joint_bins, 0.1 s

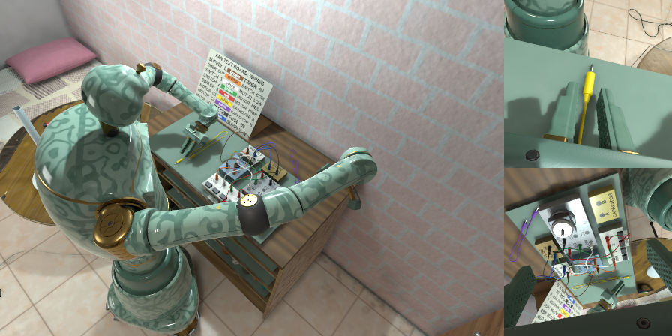R joints 112 17 -108 35 -90 124 39, 595 -182 1177, -18 34 -92, -89 -46 0, 110. L joints 54 69 -86 95 146 -104 82, 243 338 860, -64 -41 -65, -54 84 0, 20. Torso joints 369. Base. Camera 207 -653 1948, 22 60 -77, 96 -26 7

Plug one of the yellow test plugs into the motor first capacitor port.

128 128 128 128 128 128 128 255 125 128 127 131 124 133 127 45 128 128 128 128
